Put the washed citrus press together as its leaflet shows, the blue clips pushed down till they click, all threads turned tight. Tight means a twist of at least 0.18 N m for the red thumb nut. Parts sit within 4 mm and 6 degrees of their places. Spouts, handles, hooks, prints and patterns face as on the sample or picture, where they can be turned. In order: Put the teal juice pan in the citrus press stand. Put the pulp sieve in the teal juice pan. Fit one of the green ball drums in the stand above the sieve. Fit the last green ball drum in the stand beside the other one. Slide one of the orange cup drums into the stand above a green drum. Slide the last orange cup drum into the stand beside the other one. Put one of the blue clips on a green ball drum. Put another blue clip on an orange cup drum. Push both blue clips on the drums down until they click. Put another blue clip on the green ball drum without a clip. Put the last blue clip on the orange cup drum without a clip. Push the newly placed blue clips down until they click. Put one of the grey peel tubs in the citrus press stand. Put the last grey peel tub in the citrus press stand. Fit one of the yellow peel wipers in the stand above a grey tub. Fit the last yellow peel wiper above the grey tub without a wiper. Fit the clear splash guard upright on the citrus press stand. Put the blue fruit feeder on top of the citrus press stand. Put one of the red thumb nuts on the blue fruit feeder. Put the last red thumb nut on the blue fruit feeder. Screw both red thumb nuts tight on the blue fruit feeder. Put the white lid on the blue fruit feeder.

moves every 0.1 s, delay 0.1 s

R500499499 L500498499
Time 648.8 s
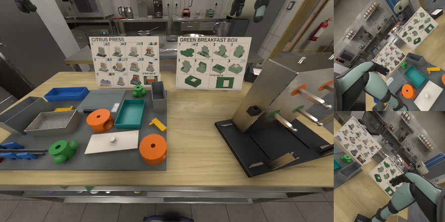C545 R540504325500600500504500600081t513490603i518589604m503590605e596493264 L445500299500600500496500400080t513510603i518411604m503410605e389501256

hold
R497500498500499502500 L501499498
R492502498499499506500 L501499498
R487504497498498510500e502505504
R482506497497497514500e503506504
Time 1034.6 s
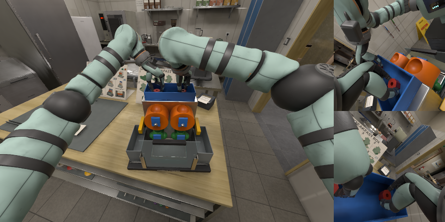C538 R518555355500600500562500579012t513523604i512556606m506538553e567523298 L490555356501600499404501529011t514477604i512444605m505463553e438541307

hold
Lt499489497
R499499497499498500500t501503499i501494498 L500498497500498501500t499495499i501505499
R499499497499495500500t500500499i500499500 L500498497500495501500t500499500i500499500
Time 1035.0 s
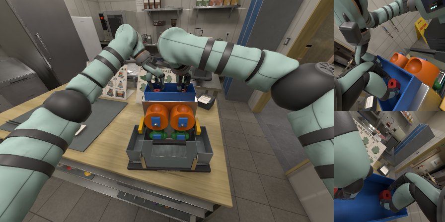C538 R518555355500600501563499578012t513523604i512556606m506538553e567523298 L491555356500600499404501529011t514477604i512444605m505463553e438540307

R499498497500489500500t500499500i500501500 L499499498500490500500t500501500
R500498498500481500500t500498500i500501500 L499498498501482500500t501501500i500498500
R500499498500471500500t500497501i500501500e519532505 L500498498500471500500t501502500i500498500
R499499498500460500500t500496501i500501500 L500499499500461500500t501502500i500497500e472513495
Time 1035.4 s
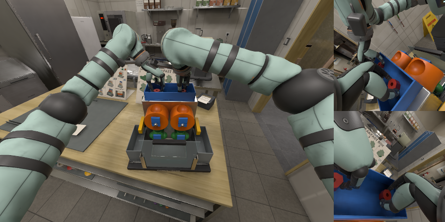C538 R518555354500600500548500588015t513522604i512559606m506538553e571527299 L490555356500600499401500513014t513479605i512442605m505463553e433543307

R500499499500454500500t500498500i501501500 L500499499500456500500t500503500i500497500
R502499499500453500500 L500499498500454500500t500502500
R502499499500453499500i500501500m500499504 L500499498500454500500m500501505
R501499499500453499500t500499500m500500505 L500498498500454499500t499500500
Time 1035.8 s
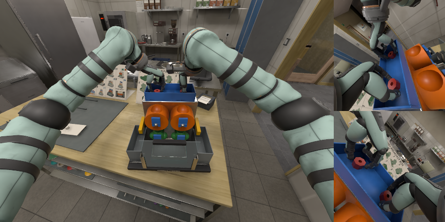C538 R518555355500600500485500599018t513519604i513561606m506538553e581544300 L491555356499600499413499451019t514482605i512439605m505463553e421545305

R500499499500452500500m499500505 L500498499500453499500i500501500m500500505e500481498
R500499499500452500500m499500505 L500498499500453500500m500500505
R501499499500453500500m500499504e482508505 L501498499500453500500m500500505
R501499498500453500500i501499499m500499503 L501498499500453500500m500500502
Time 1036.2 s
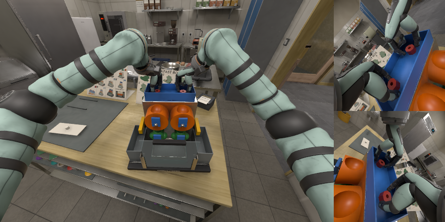C538 R518555355500600500423500564019t513518604i512562606m505537559e580552300 L490555356500600499466499406018t513482605i512439605m505464559e419536303

R500499498501452500500m500500502 L500498499500454500500m500500502
R500498499501452500500 L500498498500454500500
R499498498501464499500m500500501 L500498498501464500500
R499498498501483499500 L499497498501482500500
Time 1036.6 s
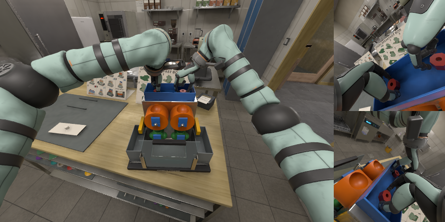C538 R518555355500600500400500496018t513518604i513561605m505537562e569548302 L490555356500600499535499407018t513482605i512439606m506464562e431522302

hold
hold
hold
hold
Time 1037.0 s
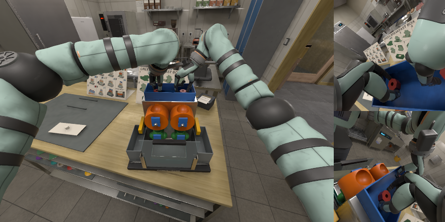C538 R518555355500600501402500481018t513518604i513561605m505536562e565544303 L490555356500600500550500413018t513482605i512439606m506464562e435519301

Rt500502500i500499500 Lt500497500i500504500
Rt500504500i500497500 Lt500495500i500506500
Lt500495500i500506500
Rt500499500i500497500 Lt500495500i501506500
Ri500497500 Lt500498499i501504499
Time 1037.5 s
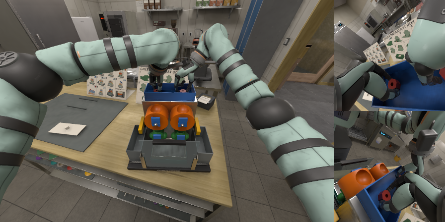C538 R518555355500600501402501482015t513520604i513559605m505536562e565544303 L490555356500600500550500413013t513479605i512443606m506464562e435519301

Rt500498500i500497500 Lt500494498i501508497m500500498
Ri499497500 Lt501489497i502512496m500500497
Ri499497500
Ri499500500 Lm500500497
Rt501504499i501497499 Lm500500497
Rt501509499i502493498m500500498
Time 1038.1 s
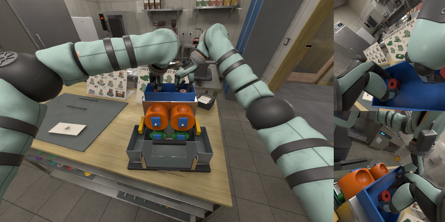C538 R518555355501600501402501482016t513518604i512555605m505536562e565544303 L490555356500600500550500413011t513478604i513444605m506464559e435519301

Rt501511498i502491497m500500497 Lm500500497
R500498497500504500500 L501498498500504500500
R500498497500522500500i501491497m500500497 L501499498500523500500
R501498498500541500500i501491498e527523497 L501499498500542500500m500500498
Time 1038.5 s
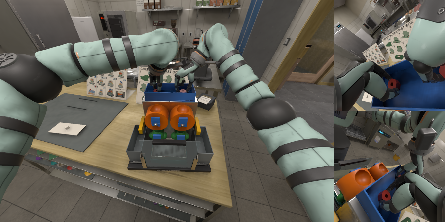C538 R518555355501600500401501489013t512520604i514554604m505536559e566545303 L490555356500600500543500410011t513478604i513444605m506464556e435519301

R500498498500550501500m500500497 L500498498500551499500
R500499498501552501500t503509498 L500498498500553499500
R501499497501552501500 L500498498500553500500i501511497m500499499e482539502
R501498497500551501500t504510498m500500498 L500499498500553500500
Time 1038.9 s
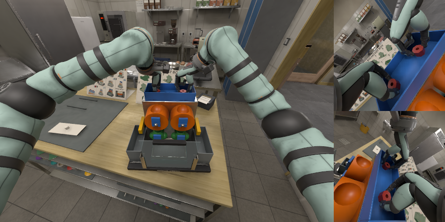C538 R518555355501600500420501560012t511521604i514554605m505537556e579552300 L491555356500600499469499405011t513478604i513444605m506464554e421534303

R500498497500551500500e503481499 L500499498501553500500
R500499497500552500500 L500498498501553500500
R499499497500552500500t504508498m500501498 L500498498500553500500
R500499497500552500500 L500499498500553500500
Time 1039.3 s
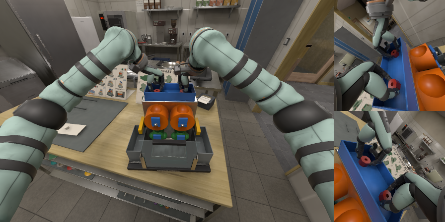C538 R518555355500600500486500599012t511522604i513556605m505537555e582544299 L490555356500600499410499456011t514478604i512444605m506463553e420545304

R500498497500552500500 L500499498500553500500
R499498498500549499500 L500498497501549500500
R499498498500531499500t503506499i501489497e475480498 L500498497501531499500
hold
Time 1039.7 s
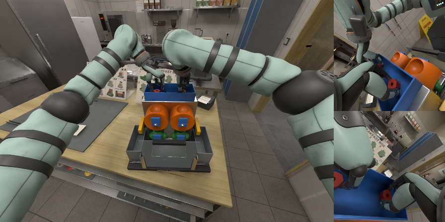C538 R518555355500600500557500582012t513522604i513556605m505538553e569525299 L491555356501600499405501531011t514478604i512444605m506463553e439540307

R500498497
hold
hold
hold
